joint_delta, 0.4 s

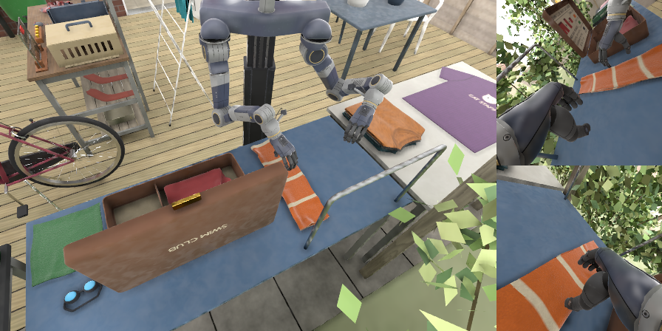R joints -16 23 -23 99 14 -81 -3, 433 83 895, 1 4 -100, 69 72 4, 76, tips 15 1 124, 21 92 125, 4 92 125, -12 92 122, -27 93 108. L joints 95 41 -56 109 82 -93 -46, 388 357 992, 20 -11 -97, -74 63 -22, 42, tips 15 -18 124, 21 -75 125, 4 -76 125, -13 -76 122, -27 -78 109. Torso joints 594. Base. Camera 1167 -135 1806, -61 5 -79, 5 100 2

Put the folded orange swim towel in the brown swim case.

R450531504448410515668501t500500500i500500500m500500500r500500500l500500500 L568434616544514370496501t500501500i500500500m500500500l500500500 B500500500
